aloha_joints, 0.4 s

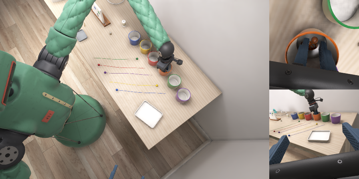R joints 41 52 -23 123 127 -52 138, 636 -153 1025, 5 100 -7, 100 -4 4, 110. L joints -26 124 12 118 107 -50 -165, 670 450 831, 18 -7 -98, -37 -93 0, 22. Torso joints 458. Camera 628 -24 1781, -10 29 -95, 95 31 -1
[-0.460, 2.166, 0.214, 2.064, 1.869, -0.879, -2.879, 0.20, 0.719, 0.904, -0.407, 2.149, 2.211, -0.905, 2.414, 1.00, 0.458]

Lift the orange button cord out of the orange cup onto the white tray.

[-0.485, 2.171, 0.216, 2.058, 1.861, -0.858, -2.874, 0.20, 0.720, 0.904, -0.407, 2.148, 2.211, -0.906, 2.414, 1.00, 0.457]
